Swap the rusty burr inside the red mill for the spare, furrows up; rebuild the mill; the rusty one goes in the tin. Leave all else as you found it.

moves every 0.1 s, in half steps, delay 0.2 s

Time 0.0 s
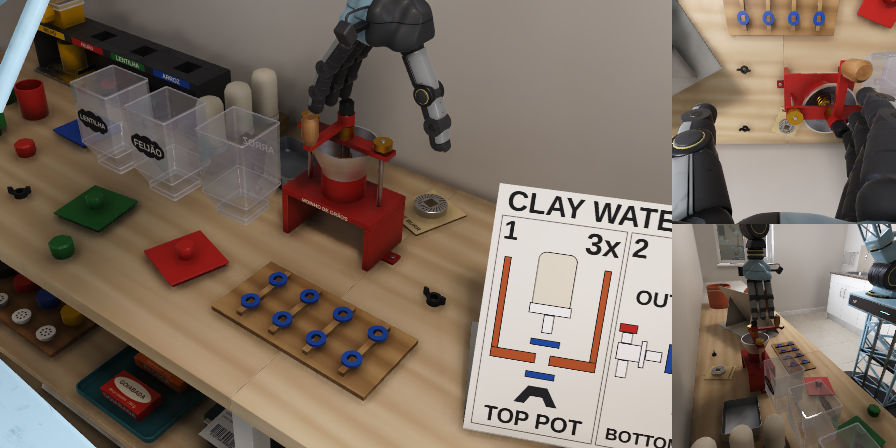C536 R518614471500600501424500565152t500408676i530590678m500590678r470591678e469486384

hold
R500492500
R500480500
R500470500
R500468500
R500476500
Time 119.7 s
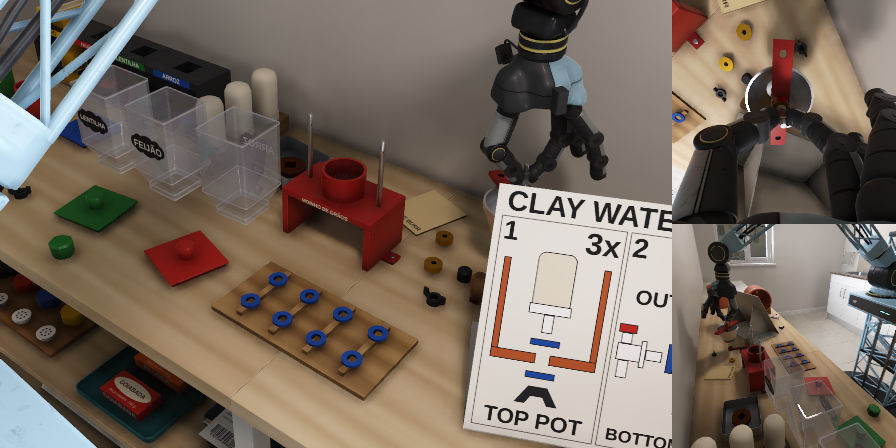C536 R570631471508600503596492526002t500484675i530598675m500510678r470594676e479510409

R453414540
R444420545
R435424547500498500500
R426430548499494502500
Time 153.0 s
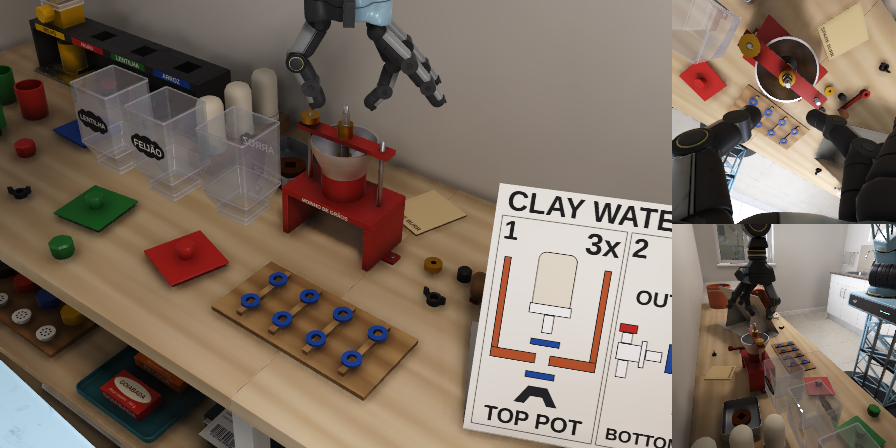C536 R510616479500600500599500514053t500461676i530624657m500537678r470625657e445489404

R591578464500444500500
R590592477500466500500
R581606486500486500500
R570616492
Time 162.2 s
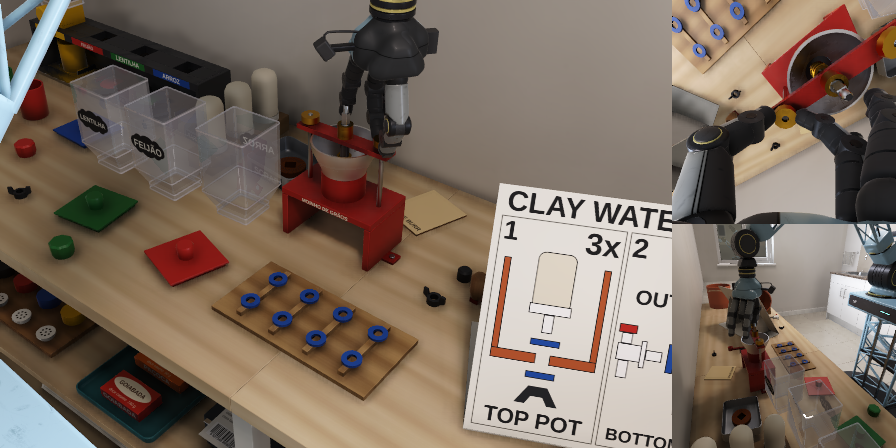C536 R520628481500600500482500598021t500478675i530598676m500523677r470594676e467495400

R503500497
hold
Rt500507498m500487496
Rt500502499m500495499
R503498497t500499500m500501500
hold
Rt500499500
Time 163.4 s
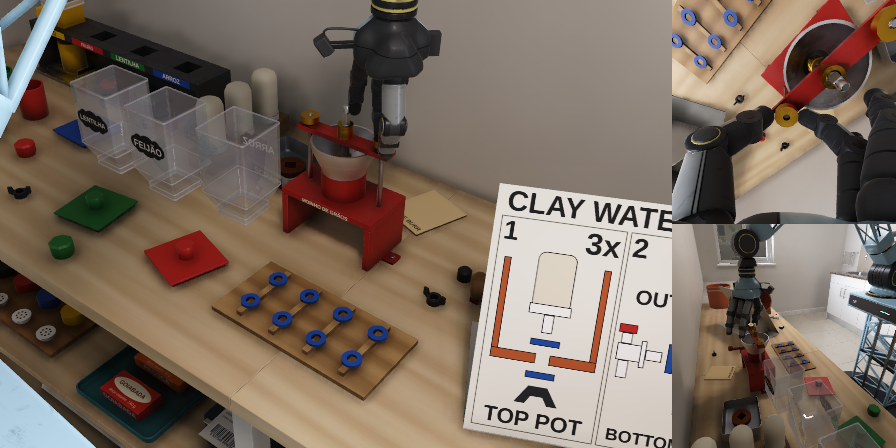C536 R520628481500600500490500600028t500476675i530598676m500527678r470594676e466495401

Rt500487500i500516489m500511500r500519487
Ri500512491m500505500r500513490
Ri500508494r500509493
Rr500506496
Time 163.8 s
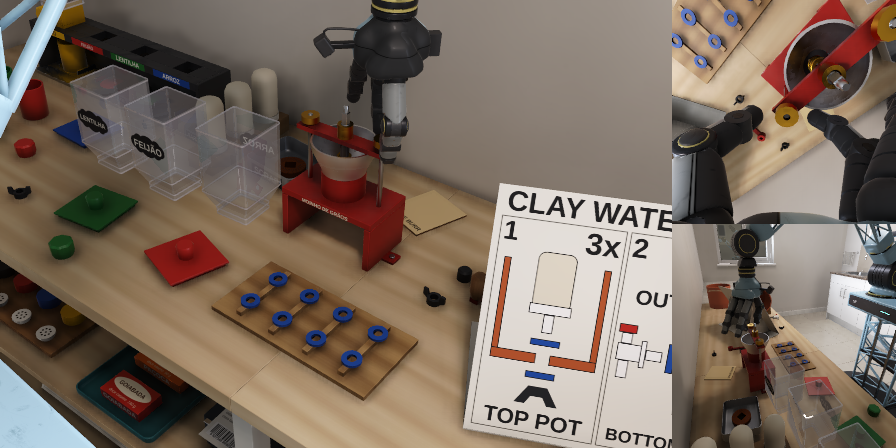C536 R520628481500600500490500600055t500461675i530618663m500540678r470617663e466495401

R499500502
R498498510i500501499
R496498523i500502498
R496498529r500501499
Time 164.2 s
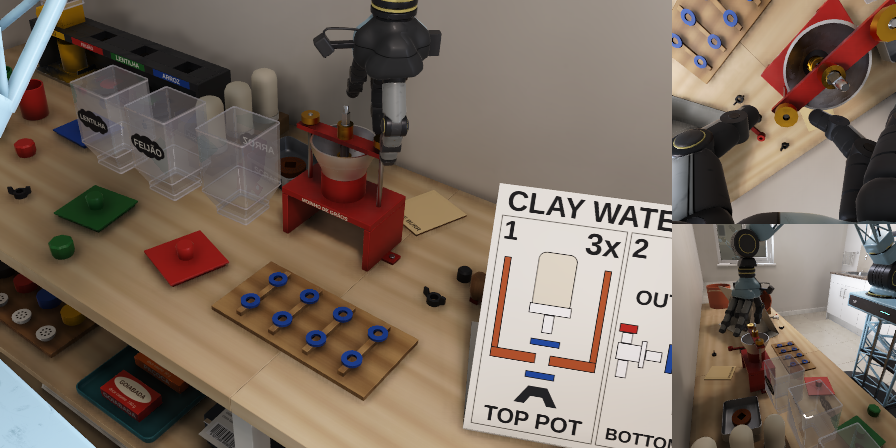C536 R520628481500600500490500600058t500458675i530623659m500540678r470624658e466495401

R493498530t500499501i500503497
R478498525
R461500524r500502498
R460500539
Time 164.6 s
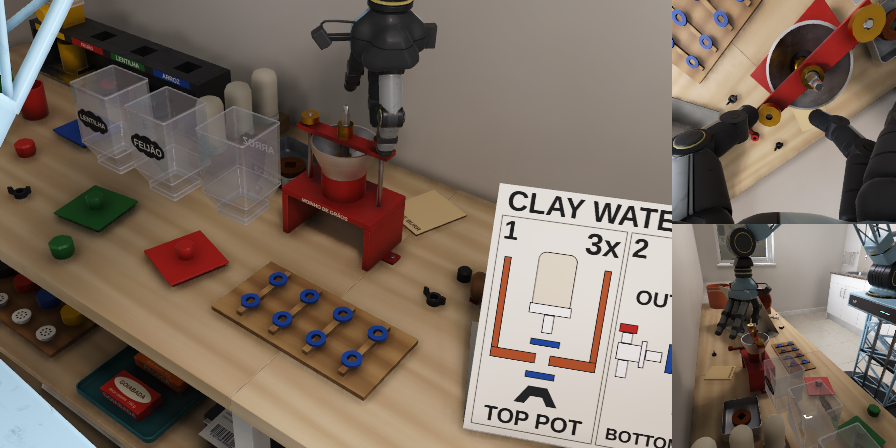C536 R519627487499600500490500600062t500455676i530622659m500540678r470623659e466497404

R475500555t500504499
R513500554t500505499
R543502537500500500500t500504499r500503497
R559500509t500501500
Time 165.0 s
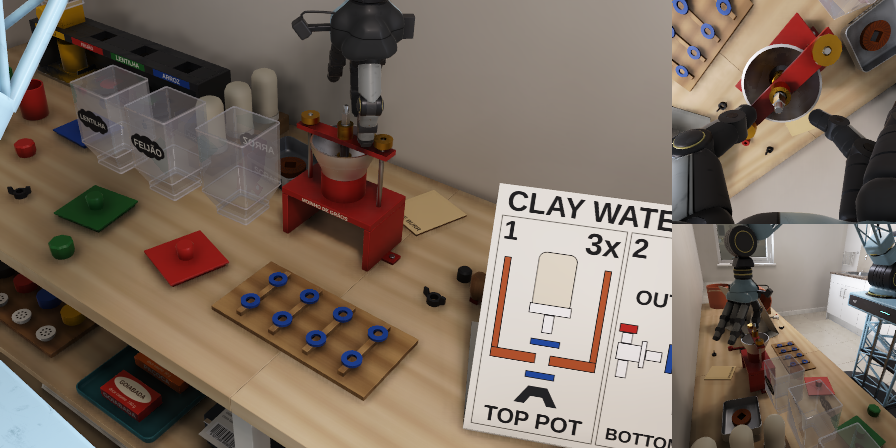C536 R513627495500600500490500600061t500456676i530622659m500540678r470623659e463498407

R558500483
R537500457
R512502444t500496501
R482502448t500493501
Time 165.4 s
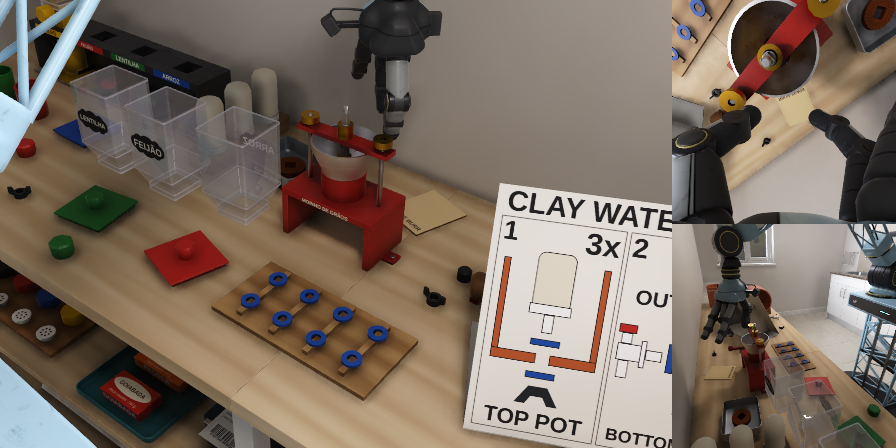C536 R524627495500600500490500600054t500463675i530622659m500540678r470622659e469503409

R456502460t500491501
R440502488t500492501
R441502513
R456500539t500501500
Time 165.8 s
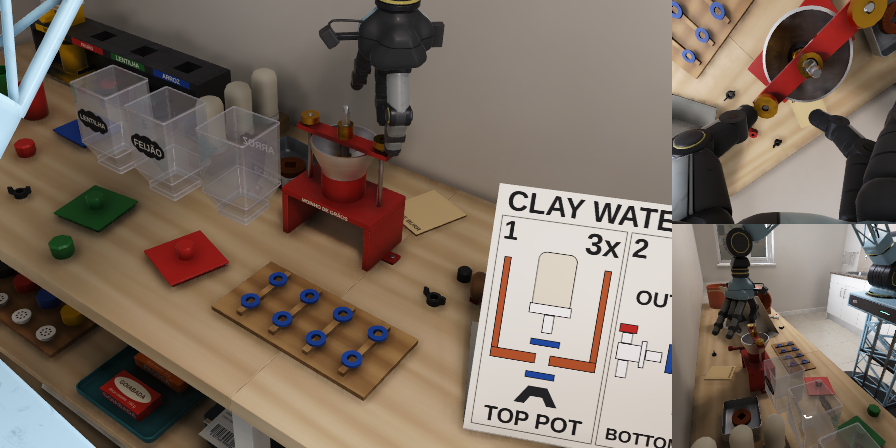C536 R521627487500600500490500599062t500455676i530622659m500540678r470622659e468498405

R476500553
R511500553t500505500
R542502539t500506500
R562502508t500505500
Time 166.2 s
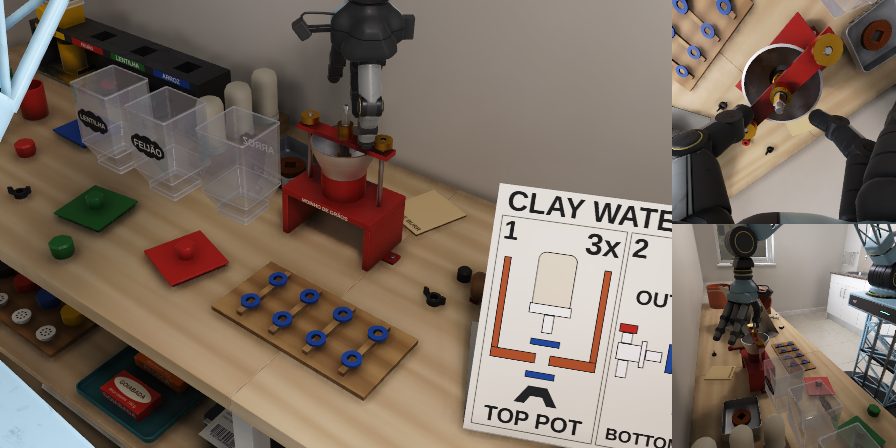C536 R513627495500600500490500600065t500452676i530622659m500540678r470622659e464499407

R562502480t500502500
R540500456
R512502444
R482502448t500494501e481466474
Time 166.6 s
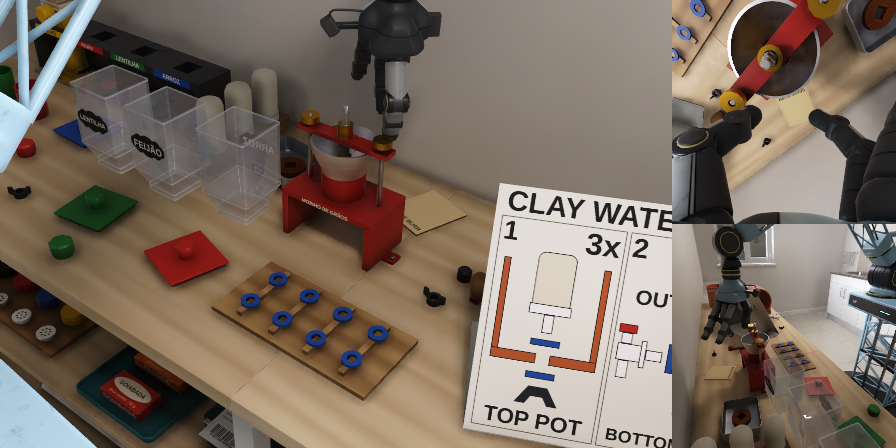C536 R524627495500600500490500600053t500463675i530622659m500540678r470622659e469503409

R456500460t500491501
R440502488t500492501
R441502513t500496500
R456502539t500500499
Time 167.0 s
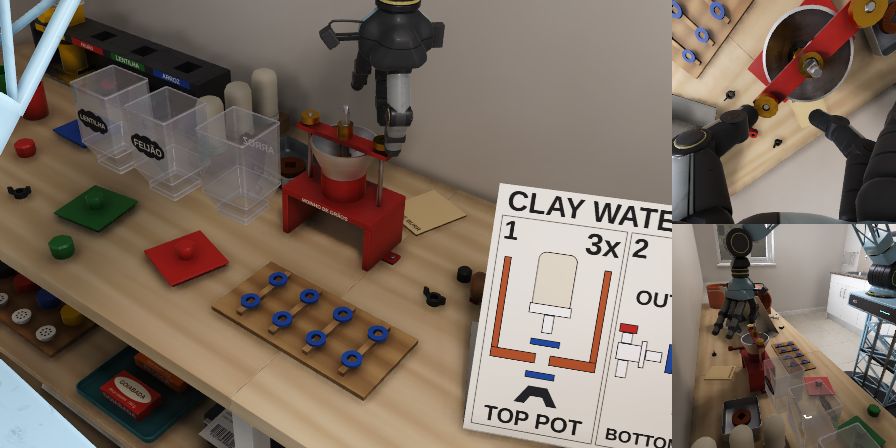C536 R519627487500600500490500599063t500454676i530622659m500540678r470622659e465497405

R475500555t500502499
R511502553t500504500
R543502537t500505500
R560502508
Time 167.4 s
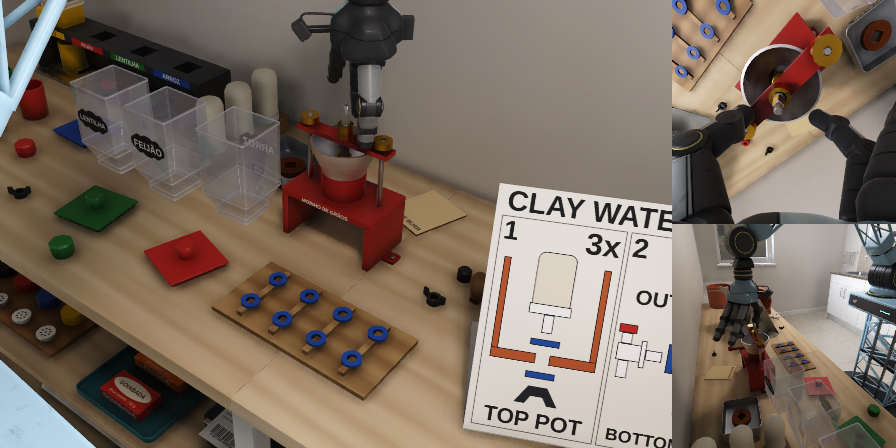C536 R514628496500600500490500600063t500454676i530622659m500540678r470622659e464500410

R560500479
R540500456
R512502444
R483502446t500494501
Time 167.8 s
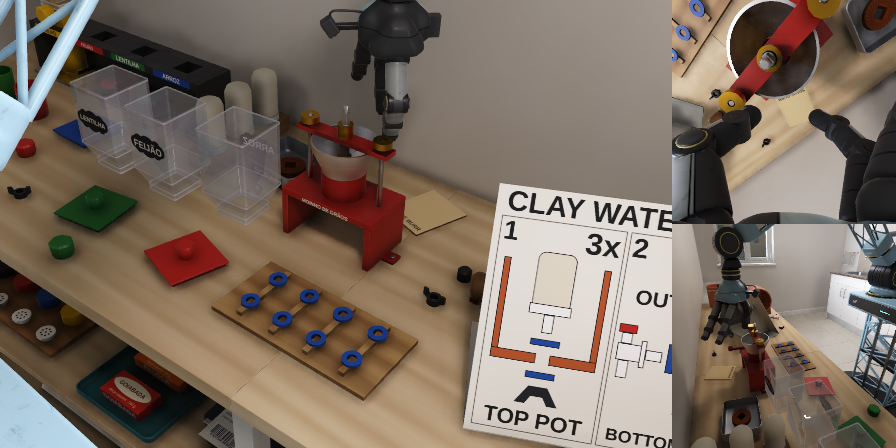C536 R524628495500600500490500600054t500463675i530622659m500540678r470622659e469503409

R460502458t500491501
R461502480t500492501
R478502495
hold
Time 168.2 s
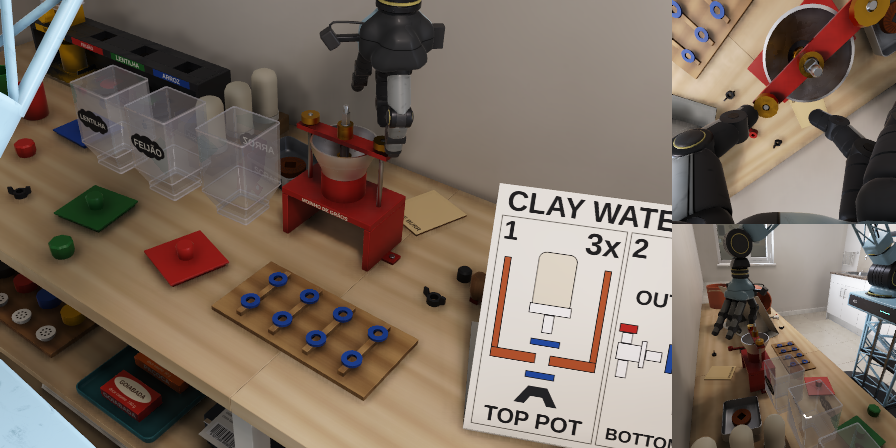C536 R520628487500600500490500599062t500454676i530622659m500540678r470622659e466498404

Rt500501500
R496498500t500502500
R479500508t500503500
R461500518t500504500
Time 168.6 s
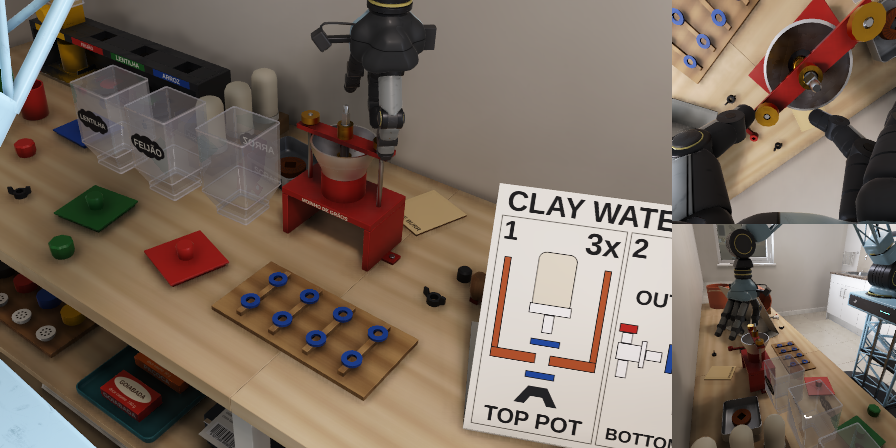C536 R519628486500600500490500600063t500453676i530622659m500540678r470622659e466497404

R461500537
R478500554t500505500
R514502552t500505500
R543502537t500504500
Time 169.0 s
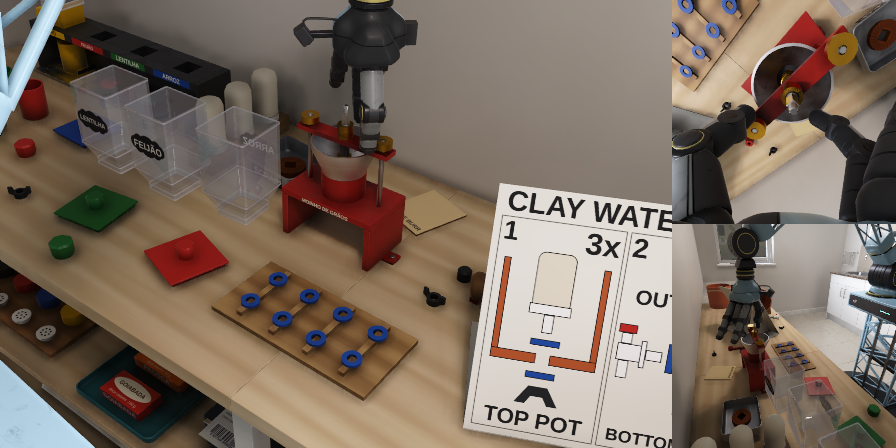C536 R513628493500600500490500600061t500455676i530622659m500540678r470622659e463499408

R558500509t500501500
R559500481
R540502456
R513502442t500495500
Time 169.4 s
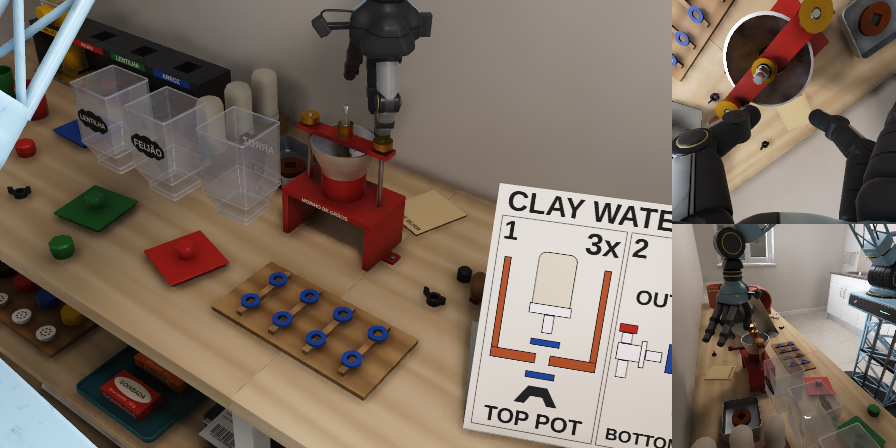C536 R522628497500600500490500600055t500461676i530622659m500540678r470622659e468504411

R482502448
R456500460t500491501
R440500488t500493500
R441500513t500497500
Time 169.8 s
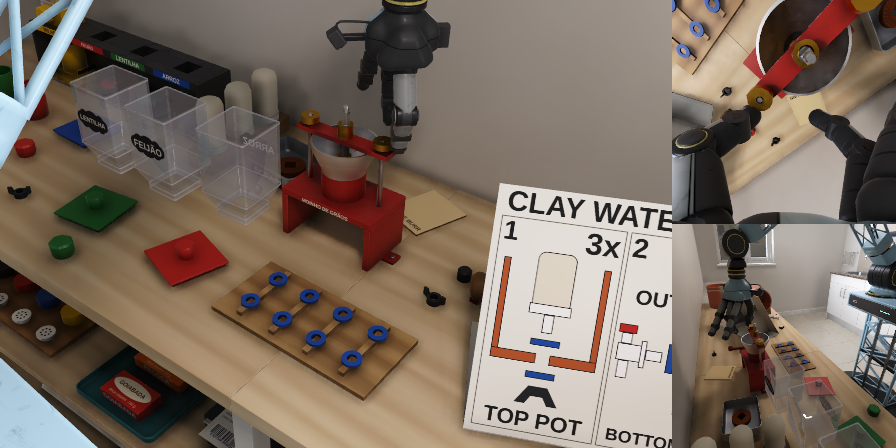C536 R524628488500600500490500599059t500458676i530622659m500540678r470622659e469500406

R457500537
R476500553t500503500
R512500551t500504500
R543502537t500505500
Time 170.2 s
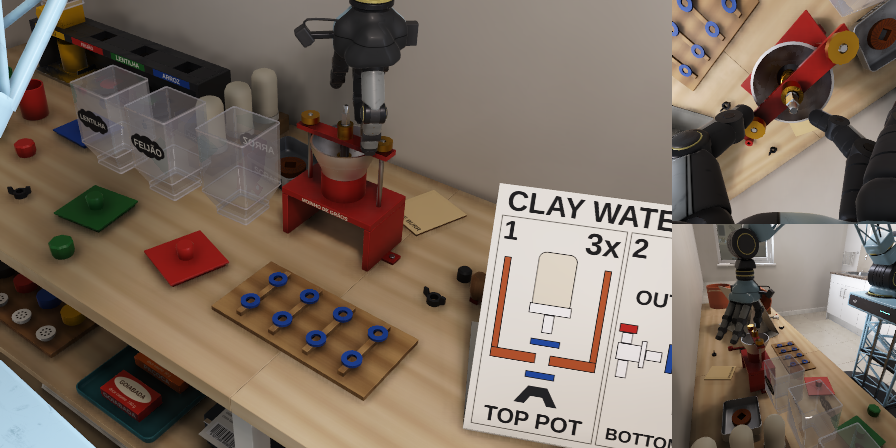C536 R513628493500600500490500600065t500452676i530622659m500540678r470622659e464499408

R560502508t500504500
R562502480t500502500
R547500453
R524500436t500496501
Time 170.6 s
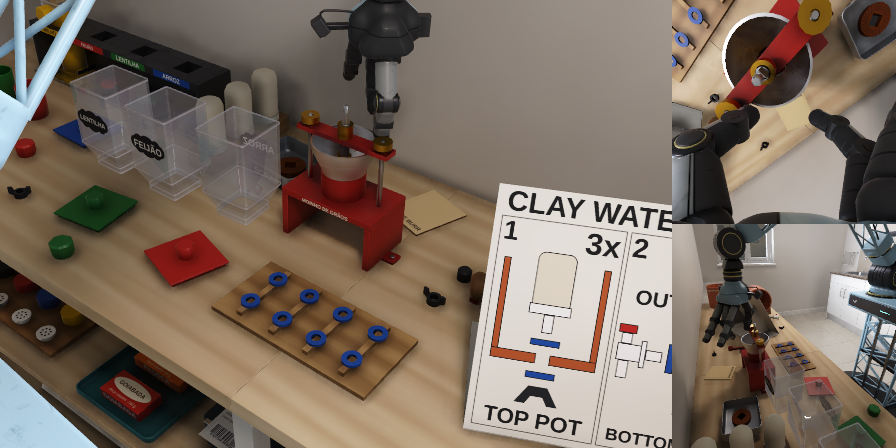C536 R522628497500600500491500600055t500461675i530622659m500540678r470622659e469504411

R490500425t500494501
R460498429t500494501
R464498453t500497500
R485498480t500499500
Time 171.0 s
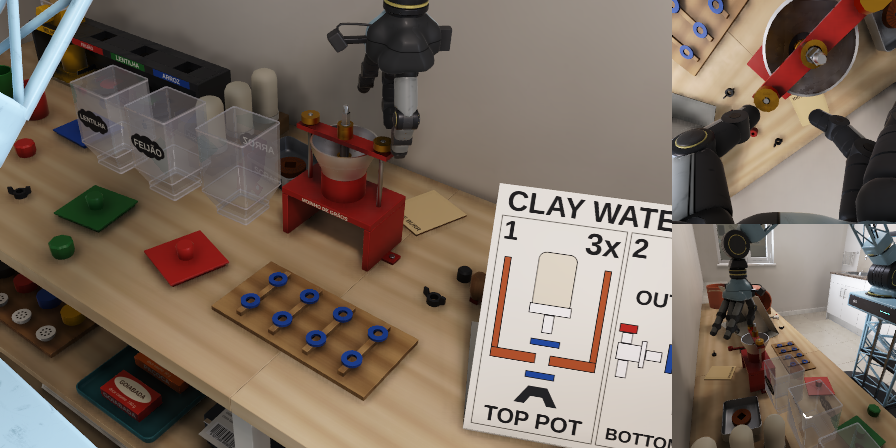C536 R524628485500600500490500600058t500458676i530622659m500540678r470622659e469500405

R499502497
hold
hold
hold
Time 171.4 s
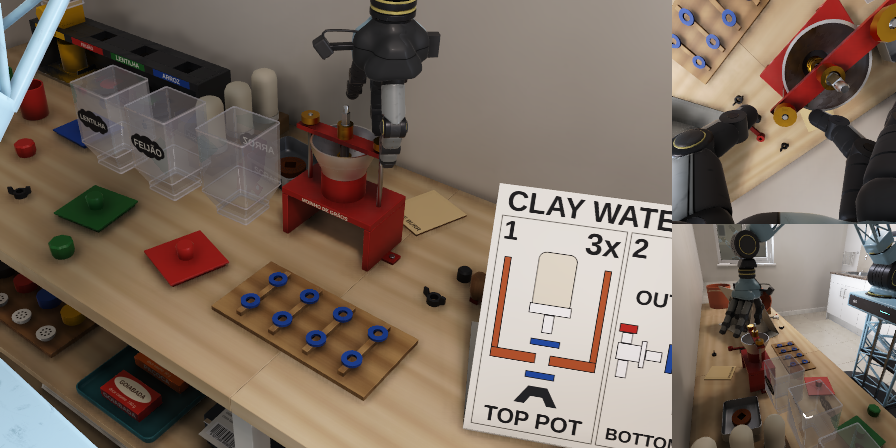C536 R520628481500600500490500600060t500457676i530622659m500540678r470622659e467495401

R500500500500484500500t500504500i500502498m500497500r500502498
R500500500500466500500t500505500m500495500
R500500500500444500500t500505500e510502492
R500500500500428500500t500505500i500503497m500495500
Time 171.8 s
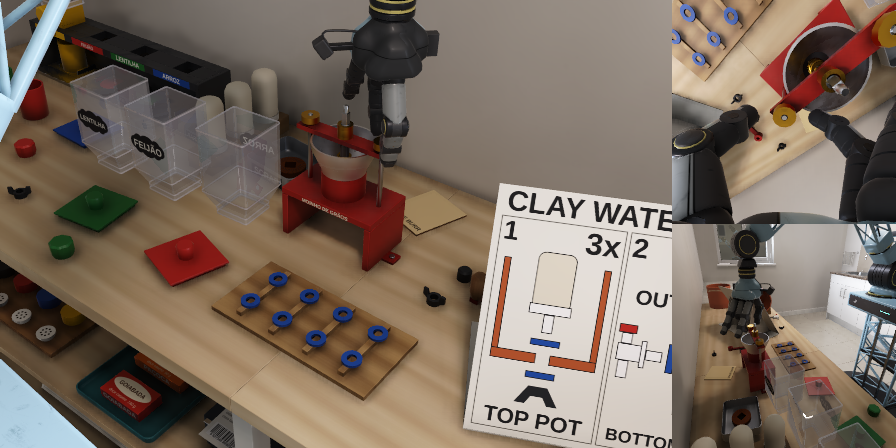C536 R520628481500600500479500598056t500459676i530622660m500538678r470622660e468495400

R499500502500420500500t500505500m500496500
R501498498500420500500t500506500m500496501
R501500498500420500500t500506500m500496501
R498500499500422500500t500506500m500495500
